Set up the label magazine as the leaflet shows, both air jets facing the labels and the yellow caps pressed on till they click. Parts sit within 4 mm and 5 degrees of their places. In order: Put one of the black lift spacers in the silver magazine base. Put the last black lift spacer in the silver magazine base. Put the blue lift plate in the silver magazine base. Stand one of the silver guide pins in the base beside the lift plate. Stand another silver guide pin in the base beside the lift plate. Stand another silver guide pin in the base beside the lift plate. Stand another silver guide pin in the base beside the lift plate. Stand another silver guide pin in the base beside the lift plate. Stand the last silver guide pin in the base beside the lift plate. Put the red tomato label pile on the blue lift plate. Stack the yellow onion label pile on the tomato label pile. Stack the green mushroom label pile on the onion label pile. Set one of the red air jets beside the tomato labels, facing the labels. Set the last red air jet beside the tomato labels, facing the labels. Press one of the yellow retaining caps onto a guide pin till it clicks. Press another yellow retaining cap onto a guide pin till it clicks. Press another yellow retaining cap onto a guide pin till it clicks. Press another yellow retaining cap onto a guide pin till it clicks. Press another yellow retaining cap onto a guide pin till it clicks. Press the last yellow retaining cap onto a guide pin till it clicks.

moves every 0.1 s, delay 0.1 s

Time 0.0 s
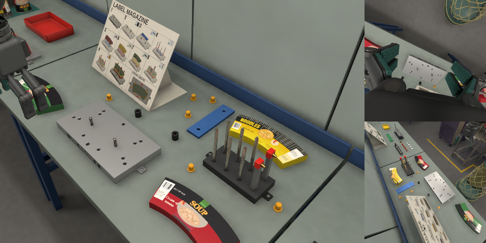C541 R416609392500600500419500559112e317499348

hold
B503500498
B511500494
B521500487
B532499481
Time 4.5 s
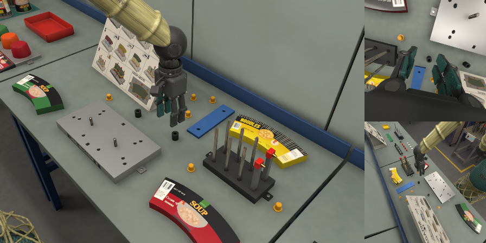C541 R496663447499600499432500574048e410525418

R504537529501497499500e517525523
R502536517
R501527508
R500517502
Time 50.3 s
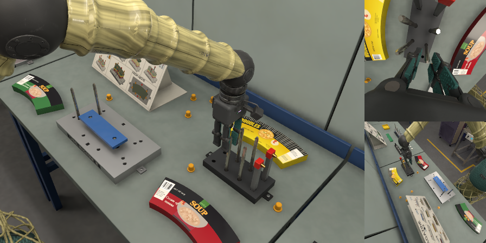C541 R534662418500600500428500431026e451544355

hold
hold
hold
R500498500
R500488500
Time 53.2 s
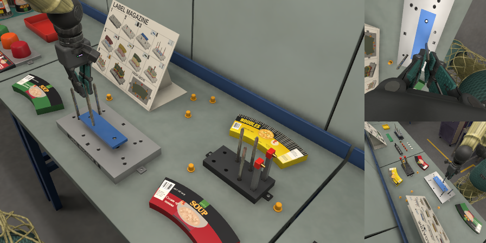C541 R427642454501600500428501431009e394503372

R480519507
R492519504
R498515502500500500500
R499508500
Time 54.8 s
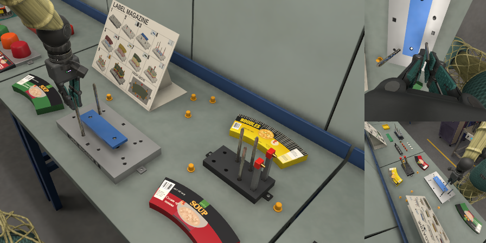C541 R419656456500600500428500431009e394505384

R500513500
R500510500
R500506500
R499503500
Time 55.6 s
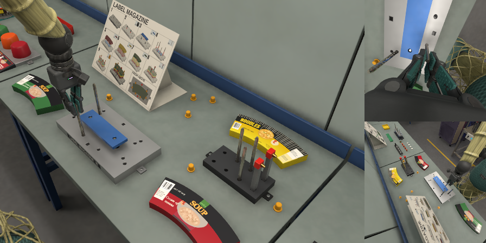C541 R419661456501600500428501431009e396506389

R500498500
R500496500
R500487500
R501477500
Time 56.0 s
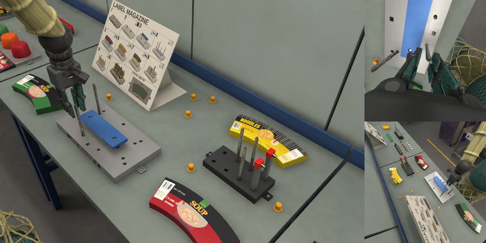C541 R419660456500600500428500431026e396506388

R508468498
R517464496
R529471494
R539481492
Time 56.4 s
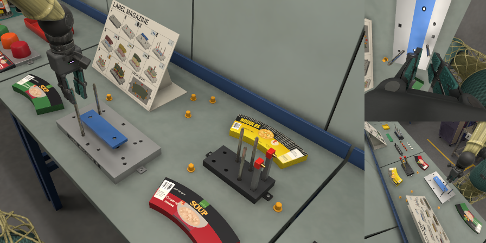C541 R424646454501600501428501431026e394503377

R547490491
R551495489
R553497488
R553497489
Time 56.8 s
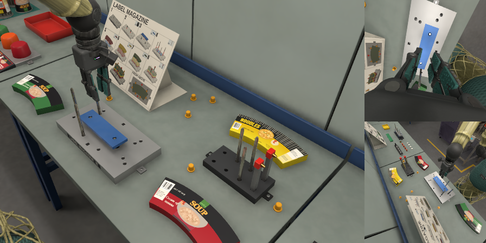C541 R445642450500600500428500431026e403506368

R553498489
R553498489
R553498489
R553497488
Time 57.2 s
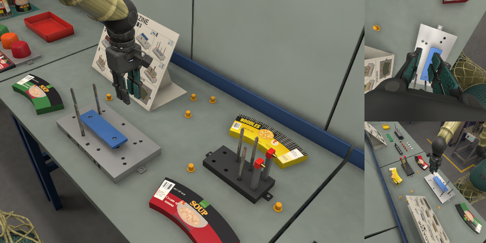C541 R468641444500600500428500431026e414512363

R553497489
R553497489
R553498489
R553498489
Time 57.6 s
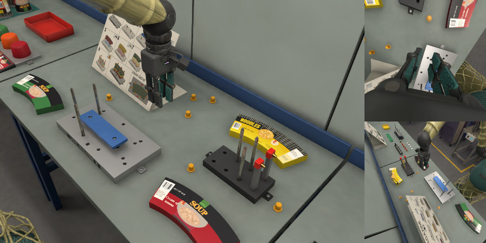C541 R494640438500600500428500431026e427521359

R553497489
R552497489500500500500
R553497489
R553498489
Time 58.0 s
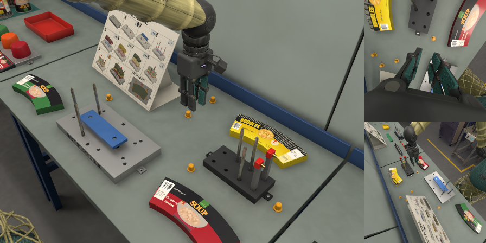C541 R514638434499600500428499431026e435527359

R551501490
R547505491
R540516492
R532527494
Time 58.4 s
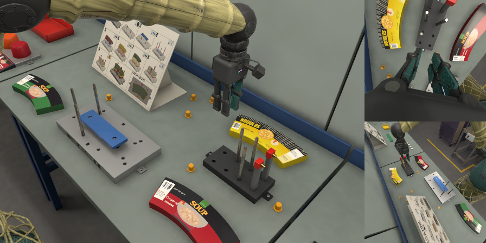C541 R535640429499600500428499431026e445538360

R520533496
R510533499
R502530501
R499527501
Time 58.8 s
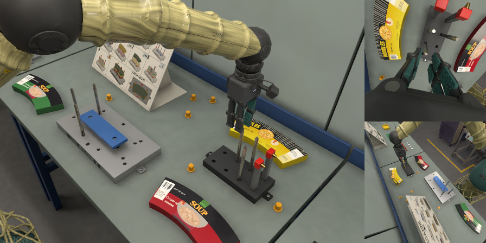C541 R543655427499600500428499431026e454549364

R499521501
R500515500
R499507500
hold
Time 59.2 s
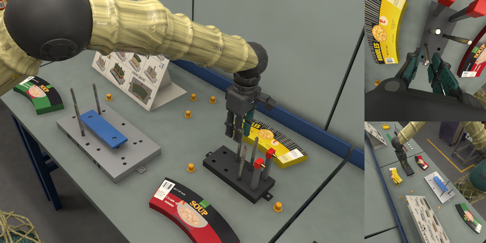C541 R543662427500600500428500431026e456551365

R499499501
hold
hold
hold
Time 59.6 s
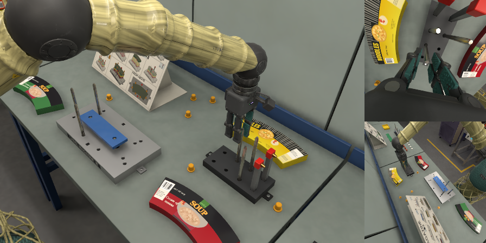C541 R543662427500600500428500431026e456551365

R499499500501500500474
hold
hold
hold
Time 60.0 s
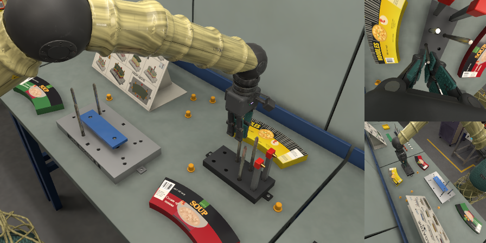C541 R543662427500600501428500431009e456551364

R499498501
R499488501
R499477500
R494472501
R486473502
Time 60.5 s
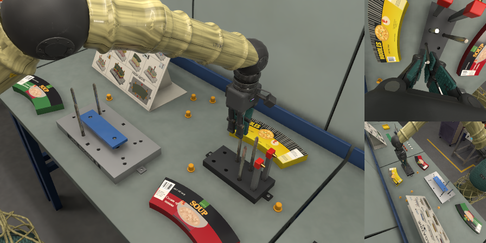C541 R543658427500600501428500431009e454549363

R474481504499500500500
R462489505
R451493506
R446493506
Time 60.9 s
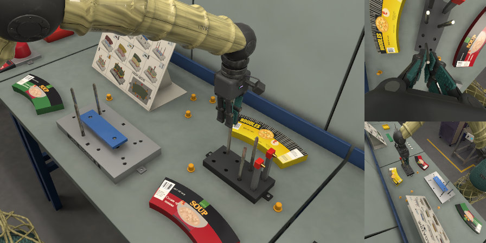C541 R533650429500600500428500431009e447540361

R445493506
R445493506
R444493507
R444493507
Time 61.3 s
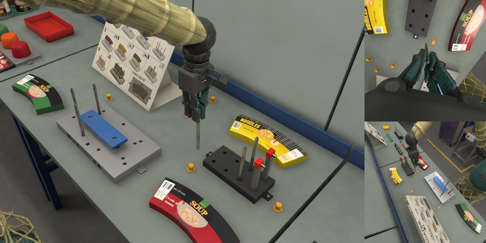C541 R509647431501600500428501431009e435528358

R444493507
R444493507
R445494507
R445494507
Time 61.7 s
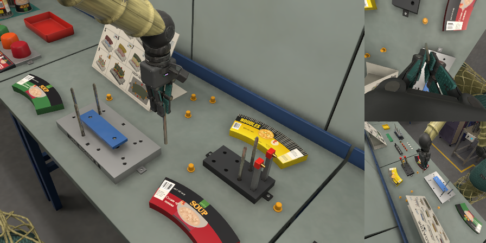C541 R485644434501600500428501431009e423518358

R445494507
R445494507
R445496507
R444499507
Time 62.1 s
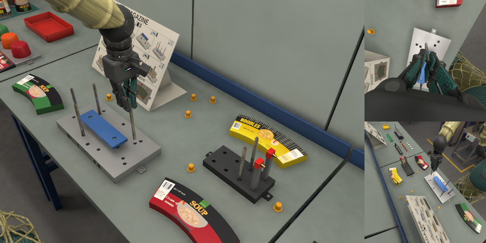C541 R461642437501600500428501431009e410510358

R447502507
R452506506
R465513505
R480519504
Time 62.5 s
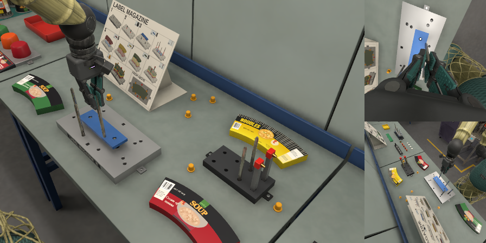C541 R438643440501600500428501431009e398504361

R492520502
R498516501500500500500
R499508500
R499501500
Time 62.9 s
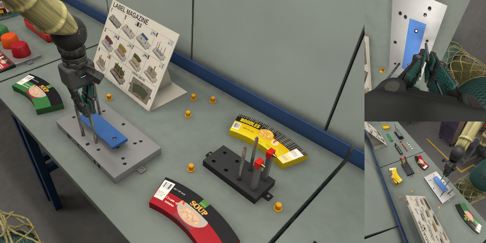C541 R433652441500600500428500431009e399505368

hold
hold
hold
R502504497
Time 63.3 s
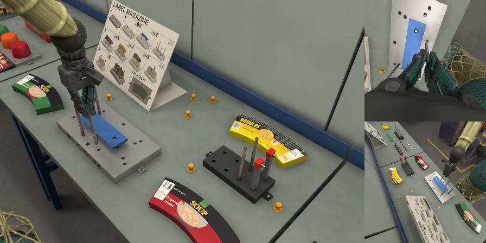C541 R433652441500600500428500431009e399505368

R503508495
R503509495
R502508498
R500508499
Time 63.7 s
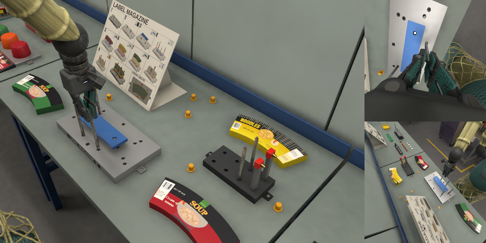C541 R434655439500600501428500431009e402506369

R499509500
R500511500
R500512500
R500510501
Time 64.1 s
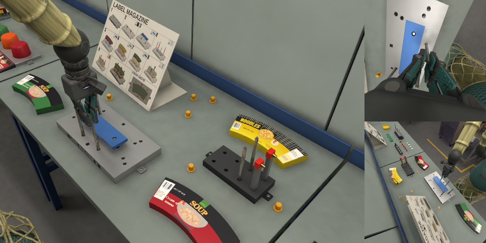C541 R434659439500600500428500431009e403507372

R500507500
hold
hold
hold
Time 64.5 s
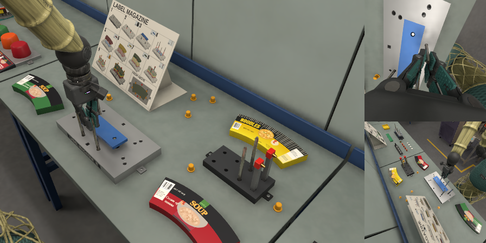C541 R434662439500600500428500431009e404508374

R499500501500500500517
R499499501
R500498500
R500496500
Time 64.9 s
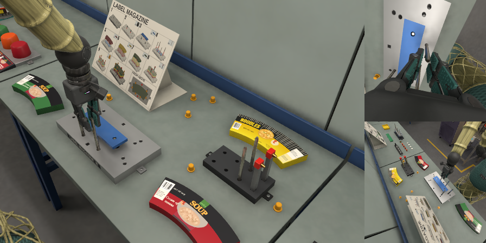C541 R434662439500600501428500431026e404507374

R500488500
R502478500
R508468498
R517465495
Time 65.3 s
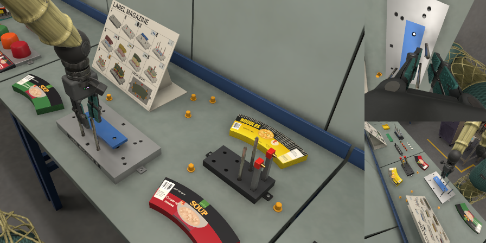C541 R435657439500600501428501431026e402506370

R528472492
R538481490
R546489489
R549495487
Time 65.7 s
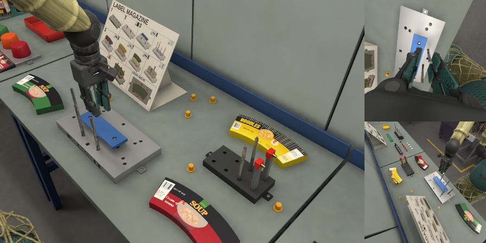C541 R446644436500600501428501431026e403506357

R551497487
R551497487
R551496487
R552496487
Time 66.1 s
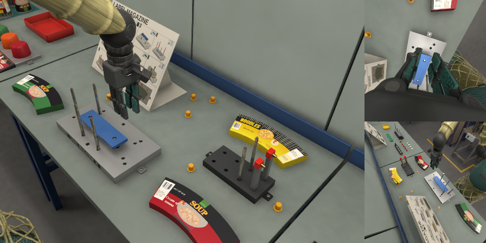C541 R468642430499600501428500431026e413512351

R551497486
R552497486
R551496487
R551496487
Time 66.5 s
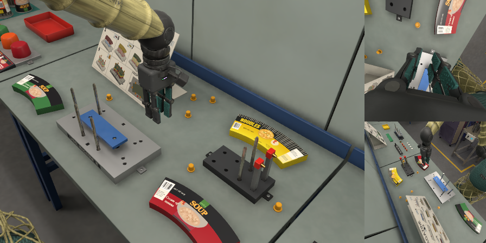C541 R493640423499600501428500431026e425521347

R551497487
R551497487
R551496487
R551497487
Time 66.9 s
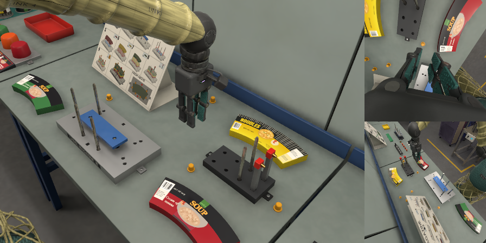C541 R512639418499600500428500431026e433527346

R548501488
R544506490
R537517491
R529528493
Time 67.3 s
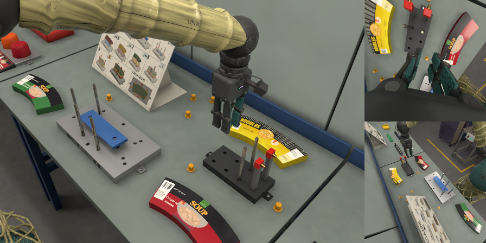C541 R534640412499600500428500431026e443536348

R518533496
R508532499
R501529501
R499525501
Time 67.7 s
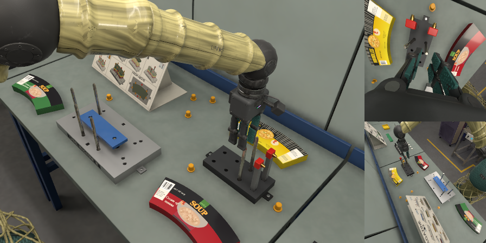C541 R543653409499600500428500431026e450545351

R499520501
R499515501
R499507501
R499502500
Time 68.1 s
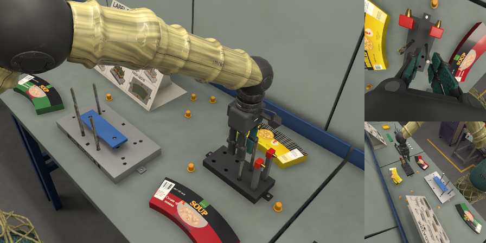C541 R543662409500600500428500431026e453548352

hold
hold
hold
R499499500
R498499500500500500474
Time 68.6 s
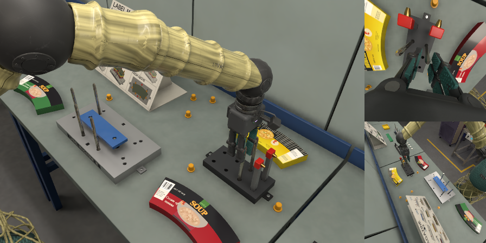C541 R543663409500600500428500431026e453548352

R498499500
hold
hold
R499497501
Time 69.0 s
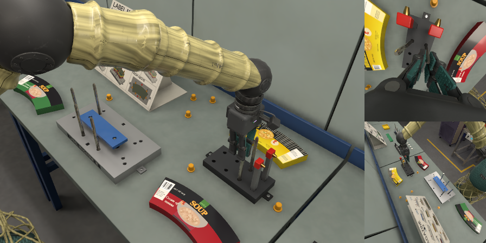C541 R542662409500600500428500431009e453548352

R499488501
R499478501
R495473501
R488474503
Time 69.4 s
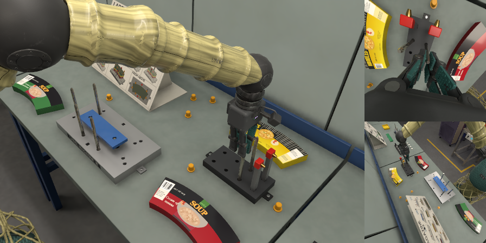C541 R542658409500600500428500431009e452546351

R477481506e486484492
R466489509e484482493
R457493511
R450494513
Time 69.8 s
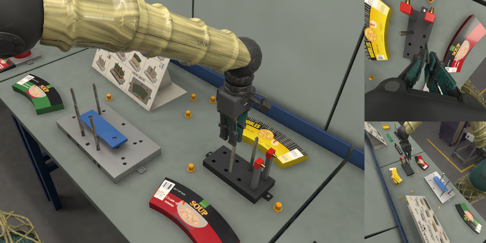C541 R533650411501600500428501431009e445539348

R447494513
R447494513
R448494513
R448495513
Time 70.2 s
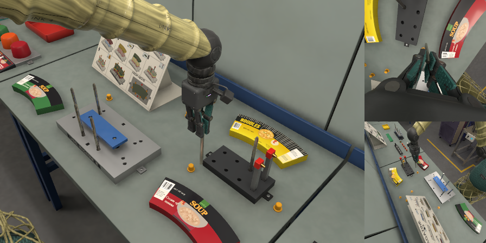C541 R511648417501600500428501431009e435528348

R448495513
R447494513
R448494513
R448495513
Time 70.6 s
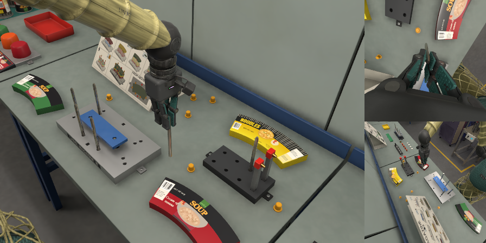C541 R489646423501600500428501431009e424519349

R448495513
R449495513
R454496512
R462500510
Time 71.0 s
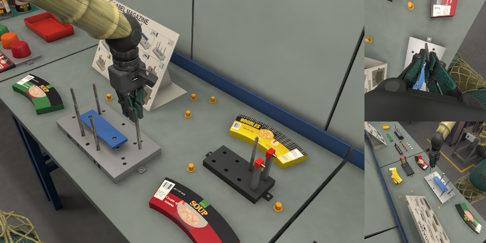C541 R466644428501600500428501431009e412511351

R473510508
R484518505
R493519503
R498514501
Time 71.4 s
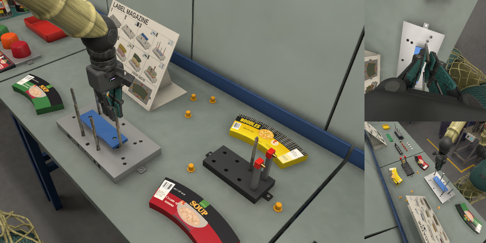C541 R454647432500600500428500431009e408509356

R499507500
hold
hold
hold
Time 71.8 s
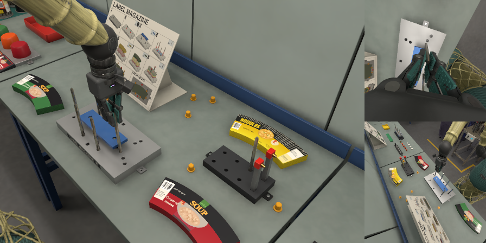C541 R454651432500600501428500431009e410510358

hold
R503503497
R505507493
R504509494
R502508497
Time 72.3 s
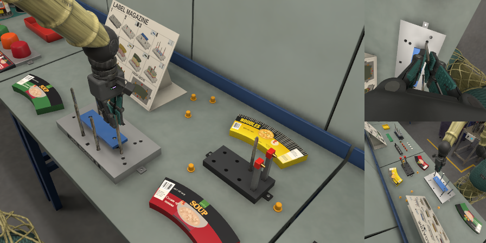C541 R455653430500600501428500431009e411510358

R500508499
R499509500
R500511500
R500512500
